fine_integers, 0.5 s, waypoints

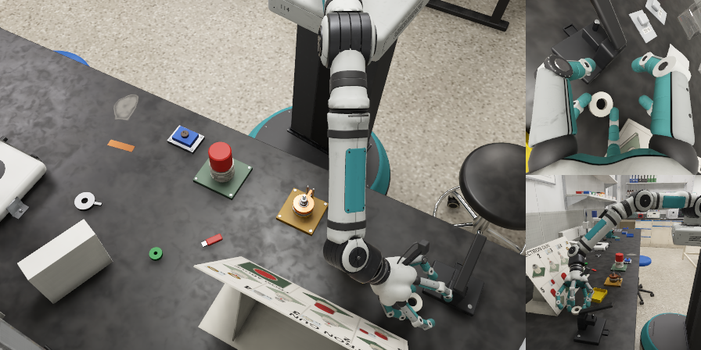R 528 583 62, -32 68 -65, 95 20 -26, 87, tips 0 -54 147, 52 -16 146, 32 44 146, -26 38 147, -44 -16 148. Base. Camera 1033 536 1153, -43 -33 -84, -60 80 -1
52759,58300,6228,-15652,-17081,-4032,8688,0,-5396,14685,5180,-1644,14636,3174,4364,14624,-2602,3843,14748,-4358,-1573,14771,0,0,0

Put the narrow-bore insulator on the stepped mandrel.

52116,52204,11094,-21562,-15646,-4512,8505,0,-5411,14686,5193,-1626,14647,3148,4337,14631,-2635,3391,14679,-4104,-1185,14666,4,6,0
